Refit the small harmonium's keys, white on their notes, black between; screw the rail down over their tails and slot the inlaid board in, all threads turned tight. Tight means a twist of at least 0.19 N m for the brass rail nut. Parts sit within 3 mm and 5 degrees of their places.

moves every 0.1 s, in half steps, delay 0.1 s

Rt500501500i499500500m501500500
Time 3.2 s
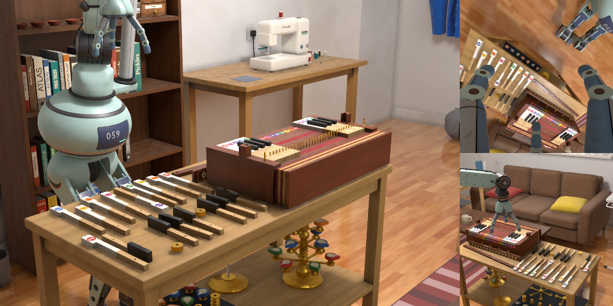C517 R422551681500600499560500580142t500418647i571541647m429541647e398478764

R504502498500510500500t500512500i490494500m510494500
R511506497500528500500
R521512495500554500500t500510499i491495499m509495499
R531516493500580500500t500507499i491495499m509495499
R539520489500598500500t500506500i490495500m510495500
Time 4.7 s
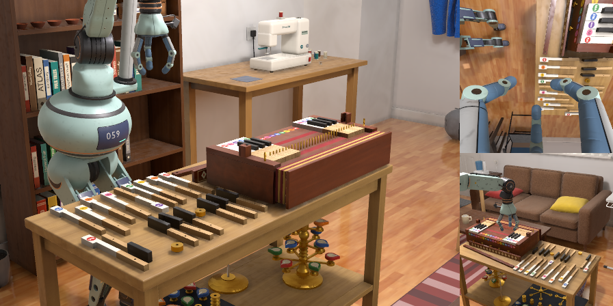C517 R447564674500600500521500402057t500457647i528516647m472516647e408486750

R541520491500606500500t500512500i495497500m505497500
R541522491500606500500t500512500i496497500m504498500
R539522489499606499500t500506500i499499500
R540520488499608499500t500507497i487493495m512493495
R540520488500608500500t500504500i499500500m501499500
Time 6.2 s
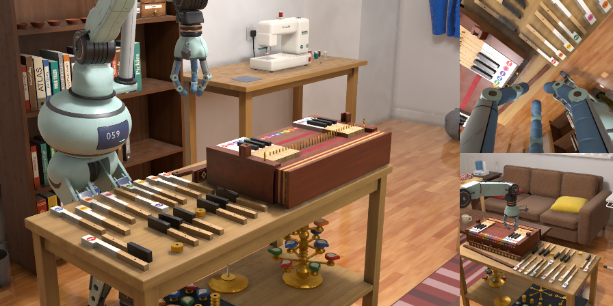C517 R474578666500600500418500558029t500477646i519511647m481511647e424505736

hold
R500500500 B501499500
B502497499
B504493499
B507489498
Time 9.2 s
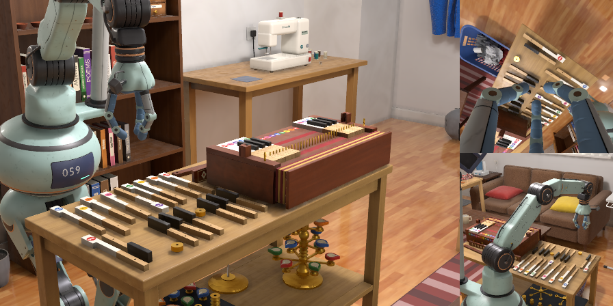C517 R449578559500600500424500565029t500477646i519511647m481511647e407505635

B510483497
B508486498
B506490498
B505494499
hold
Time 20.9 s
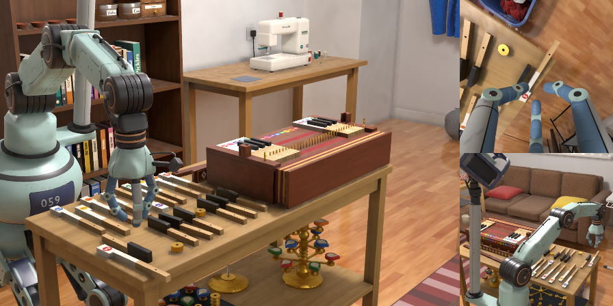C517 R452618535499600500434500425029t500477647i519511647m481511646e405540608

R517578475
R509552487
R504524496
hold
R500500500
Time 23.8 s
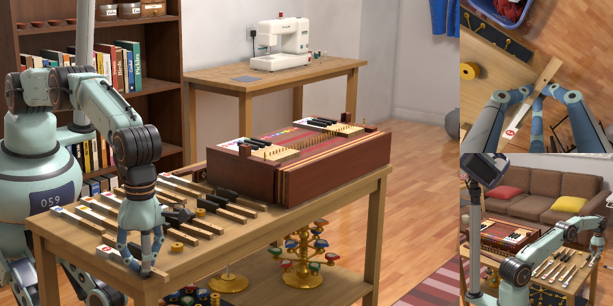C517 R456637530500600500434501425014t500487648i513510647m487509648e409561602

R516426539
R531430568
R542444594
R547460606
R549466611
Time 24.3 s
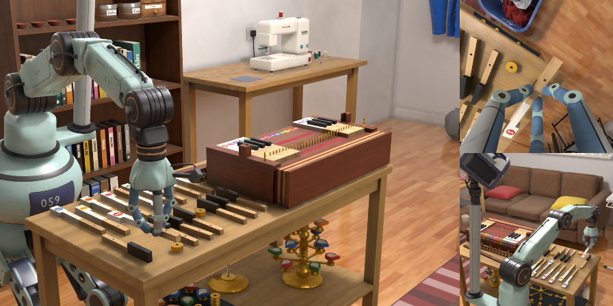C517 R462621543501600500434500425014t500487648i513510647m487509648e411542611

R549470611
R550470612500502500500
R549470611
R549470611
R549470608
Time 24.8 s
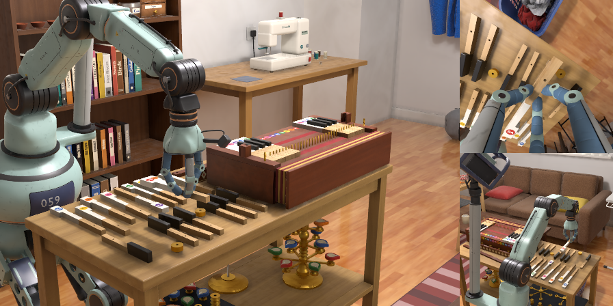C517 R476613574501600499434500425014t500487648i513509647m487509648e414524629

R550470609
R547470609
R549470611
R549470611
R549472608501502501500
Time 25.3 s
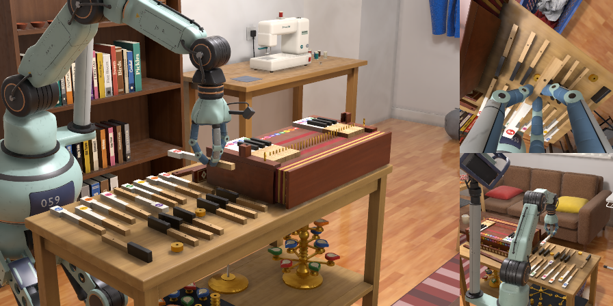C517 R491604607501600499434500425014t500487648i513509647m487509648e417516645

R550470609
R549470611
R550470609
R550474609
R547484604501502499500
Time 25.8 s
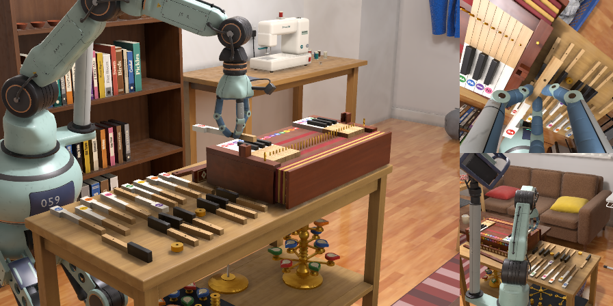C517 R504596634500600500433500426014t500487648i513509647m487509648e421516655

R542494594
R528514562
R513530530
R505524510
R501508501
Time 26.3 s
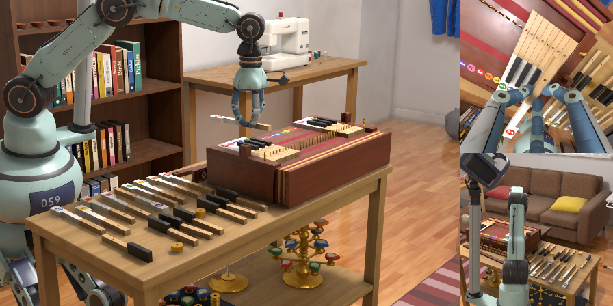C517 R513597654500600500432500426014t500487648i513509647m487509648e428520663

hold
R499500499
hold
B500503500
B500507500
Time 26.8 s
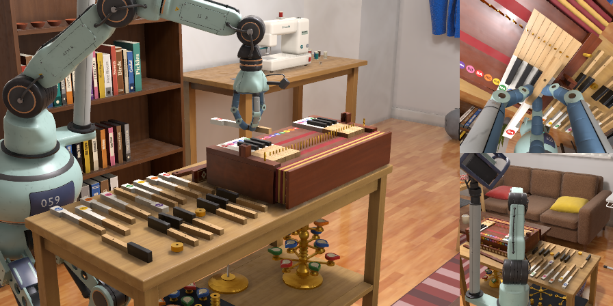C517 R513599654501600500432501426014t500487648i513509647m487509648e428521662

B500511500
B500515500
B500520500
B500524499
B501527499
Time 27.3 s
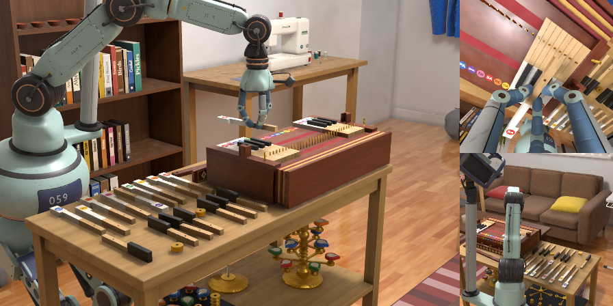C517 R519598660501600500432501426014t500487648i513509647m487509648e432521667

B501530500
B500533500
B500535500
B500536499
B501536499
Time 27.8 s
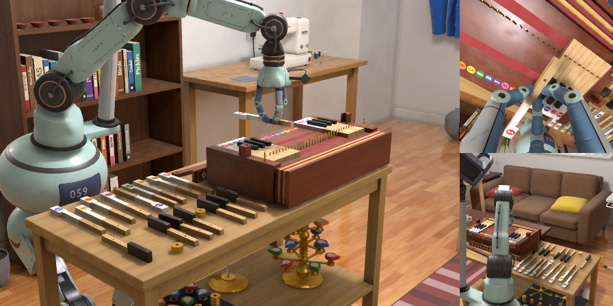C517 R531598673501600500432501427014t500487648i513509647m487509648e444521680

B501537500
B500537500
B500537500
B500536499
B501533499
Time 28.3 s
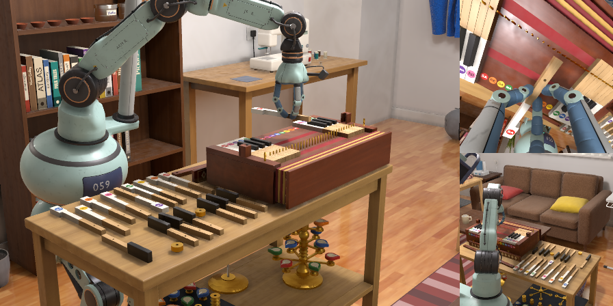C517 R546599688501600500432501427014t500487648i513509647m487509648e461521697

B501531500
B500527500
B500524500
B500521500
B500517500
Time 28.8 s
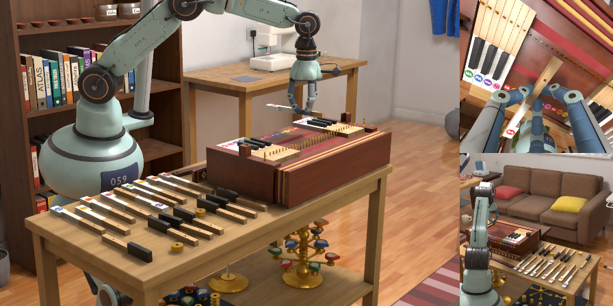C517 R555599698501600500432501427014t500487648i513509647m487509648e469521706

B500512499
B500508500
hold
hold
hold
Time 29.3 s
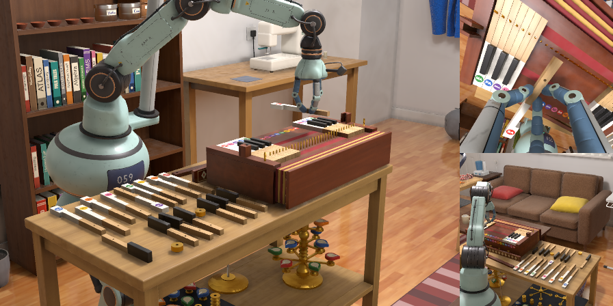C517 R559599701501600500432501427014t500487648i513509647m487509648e473521710

hold
hold
R514498499
R531498495
R553514491
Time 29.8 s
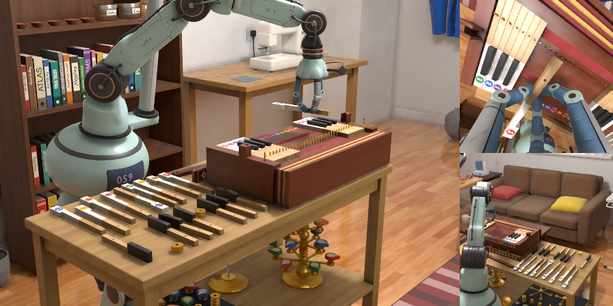C517 R561598701501600500432501427014t500487648i513509647m487509648e474522710

R563532489
R548538492499500501500
R525534496
R508518500
R503506500
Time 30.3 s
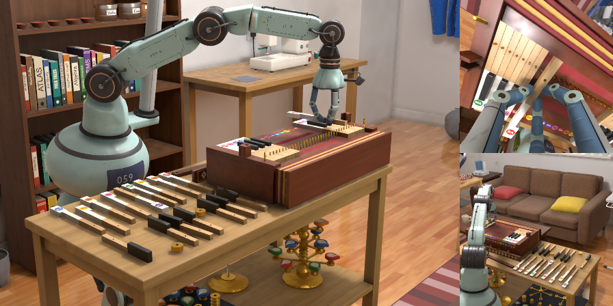C517 R572606699500600500432500427014t500487648i513509647m487509648e486539710

hold
hold
R501504501503498500500
R503510503506496503500
R504514501
R503514500
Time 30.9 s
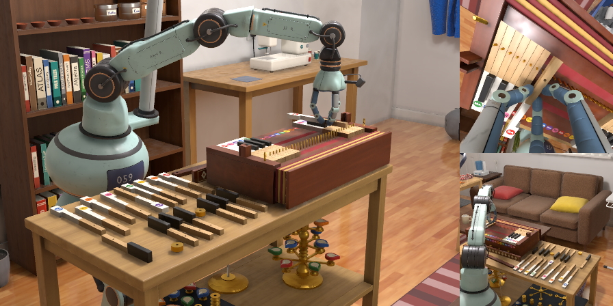C517 R572607699499600502433501426014t500487648i513509647m487509648e487541710

R500512500
R499512501
R500512500
R500510500
R500508500
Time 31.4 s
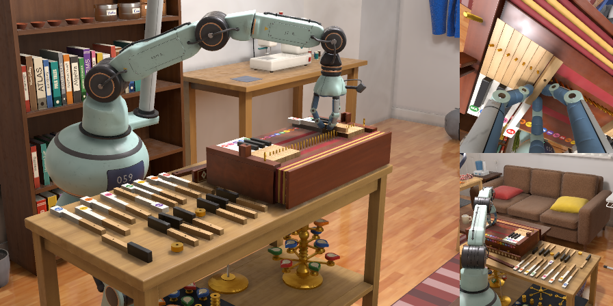C517 R573611699499600502433501426014t500487648i513509647m487509648e487543710

R500506500
R500504500500502500500
R500500500500504500500
Rt500503498i501497499m499497498
Rt500505497i501495499m498496497
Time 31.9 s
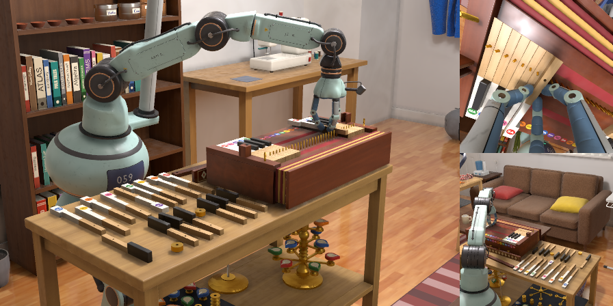C517 R573612699499600502432501427014t500487648i513509647m487509648e487543709

Rt500507496i501494498m497494497
Rt500510495i501492498m498492497
Rt500513494i500490498m499491498
Rt500516493i500489498m500490500
Rt500497500i508504500m493504500
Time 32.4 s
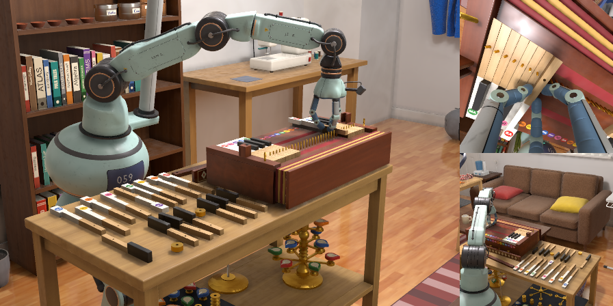C517 R573612699499600502432501427016t500485647i514509646m485508645e487543709

Rt500495500i508505499m492505499
Rt500494499i508505498
Rt500497499i507504499m493504498
Rt500502500i502501501m498501500
Ri500499502m501499501
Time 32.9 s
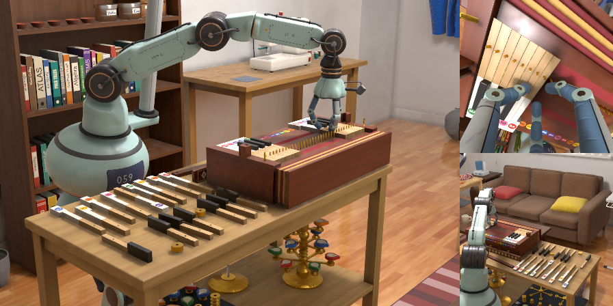C517 R573612699499600502432501427032t500480647i521514645m478513645e487543709

R500502500t500503500i496496502
Ri495494502
Rt500501500
hold
Ri501501499
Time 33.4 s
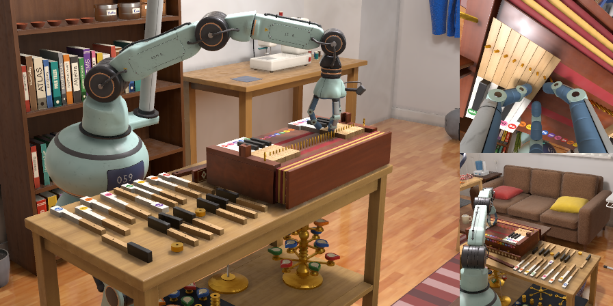C517 R573612699499600502432501427025t500483647i518510648m478512645e487543709

Ri503503499
Ri503504499
R500496500
R497482497t500501501i503503500
R488466495t500501500i502501500
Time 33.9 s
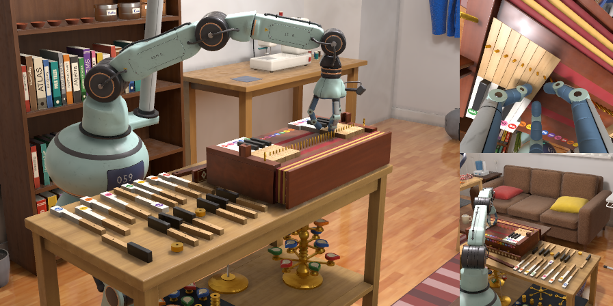C517 R573612699499600502432501427027t500484647i519512646m479512645e487543709

R452464481i501500500m500500501
R415474467
R391480459
R386486457500500500500
R381488456
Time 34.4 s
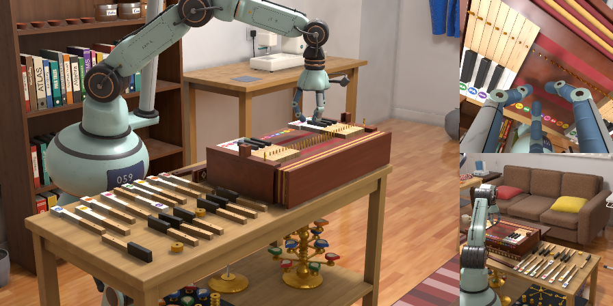C517 R557604693500600502432501427028t500485647i521513646m478512646e474522706

R381488456
R384488456499500501500
R384490456
R384490456
R383488454499500501500
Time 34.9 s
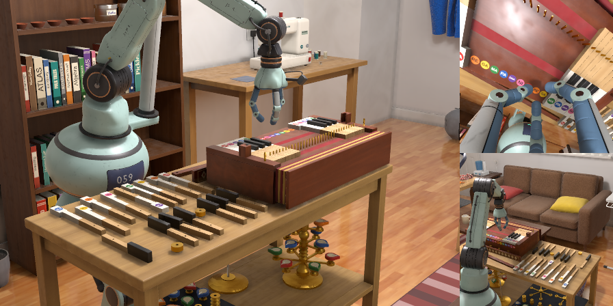C517 R522601680500600502432501427027t500485647i521513646m478512646e444500704

R384488456
R386488457
R386488457
R385488454499500501500
R390490458
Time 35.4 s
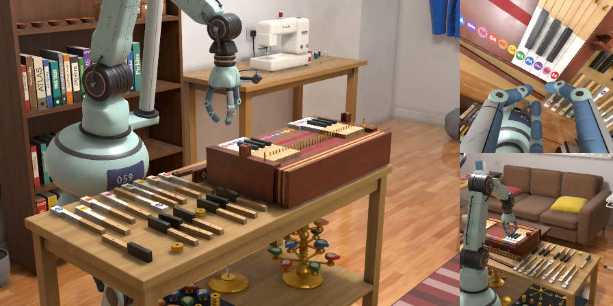C517 R490598669501600501432501427027t500485647i521513646m478512646e424491709

R400494462
R426502469
R452510479
R478510489
hold
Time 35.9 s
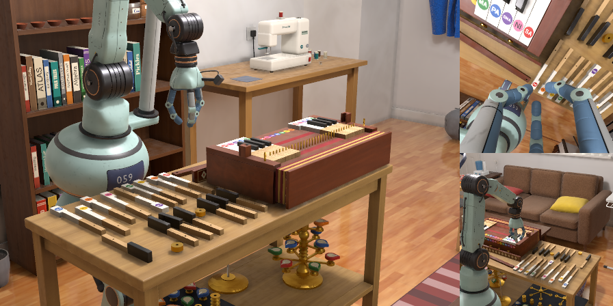C517 R470598661501600500432501427027t500485647i521513646m478512646e417489713

R500500500
hold
B500499500
B500495500
B500487500
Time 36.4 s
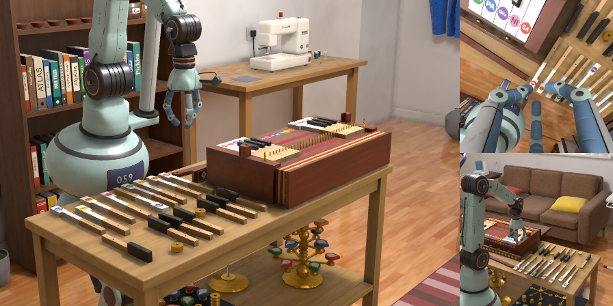C517 R469598661500600500432500427027t500485647i521513646m478512646e417489713

B501479500
B501474500
B501472500
B501474500
B500480500
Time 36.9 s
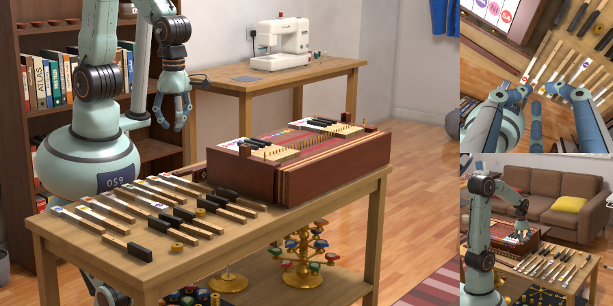C517 R461598652500600500432500427027t500485647i521513646m478512646e410489705

B500489500
hold
hold
hold
hold
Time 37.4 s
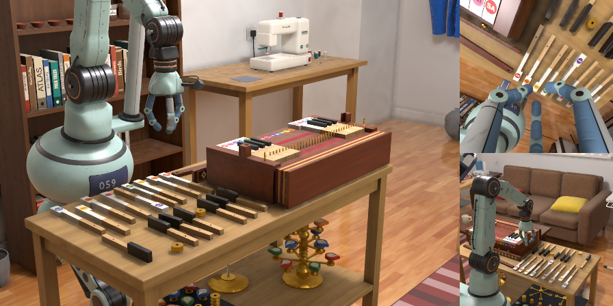C517 R458598648500600500432500427027t500485647i521513646m478512646e406489701

hold
hold
R500486500t500493499i498498500m502499500
R500480500
R500522500
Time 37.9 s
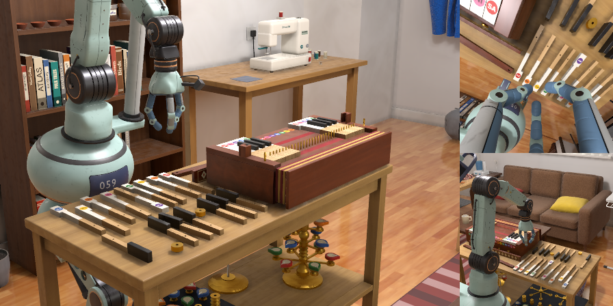C517 R458597648500600500432500427028t500483647i521512646m479512646e406489701

R499574499t500498500
R500602497
R500610497
R499606499
R497596500
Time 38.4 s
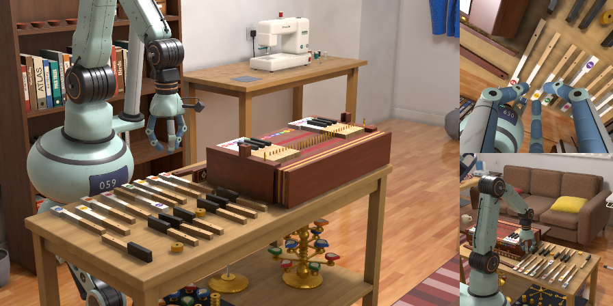C517 R458616648500600501432500427029t500478646i519511646m480511646e414493692

R499572501
R500546500
R500524500
hold
hold
